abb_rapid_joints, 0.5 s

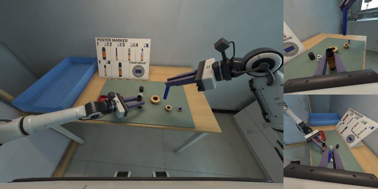R joints 35 45 -16 122 -98 78 -13, 471 -126 993, 39 69 -61, 87 -48 0, 16. L joints 51 49 -83 109 -140 10 19, 494 5 828, 48 -80 -37, -86 -51 0, 29. Torso joints 311. Base. Head 0 49. Camera 147 0 1278, 66 0 -75, 0 -100 0
T_ROB_R: MoveAbsJ [34.6,45.2,-15.8,122.4,-98.3,78.5,-12.7], vmax, fine, tool0;
T_ROB_R: g_MoveTo 16.0;
T_ROB_L: MoveAbsJ [50.8,48.7,-82.8,109.1,-140.0,9.7,19.1], vmax, fine, tool0;
T_ROB_L: g_MoveTo 29.0;
Set_torso [311.5];
Set_base [0.0,0.0,0.0];
Set_head [0.0,48.8];

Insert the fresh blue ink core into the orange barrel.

T_ROB_R: MoveAbsJ [47.4,30.0,-30.9,120.0,-112.9,80.7,0.2], vmax, fine, tool0;
T_ROB_R: g_MoveTo 0.0;
T_ROB_L: MoveAbsJ [50.7,48.4,-83.1,108.7,-139.9,9.5,19.1], vmax, fine, tool0;
T_ROB_L: g_MoveTo 0.0;
